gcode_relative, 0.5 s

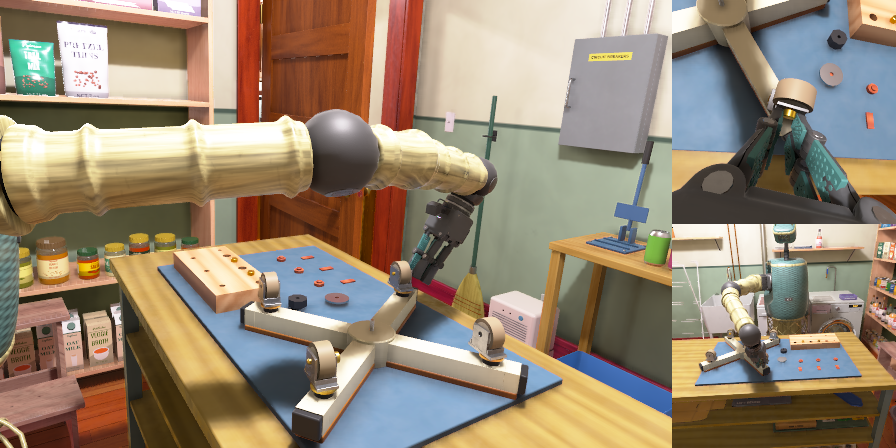R 912 -191 100, -49 10 -87, 19 98 0, 14. Base. Camera 205 -921 449, 54 81 -25, 84 -54 5

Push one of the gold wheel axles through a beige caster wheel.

G91 G1 X5.8 Y-1.7 Z0.3 A0.0 B0.0 C0.0 S28.5
